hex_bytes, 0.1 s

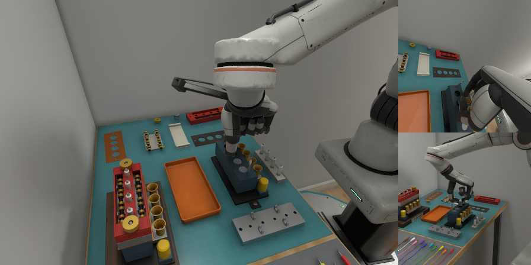R 95 369 445, 0 100 0, 37 0 93, 4, tips 24 47 156, 26 81 157, 9 63 90, -15 61 80, -31 60 73. Base. Camera 462, 1 59 81, 100 -1 0

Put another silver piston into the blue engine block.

7FD7FE819800800800FF5800800800800800800800800800800800800800800800800800800
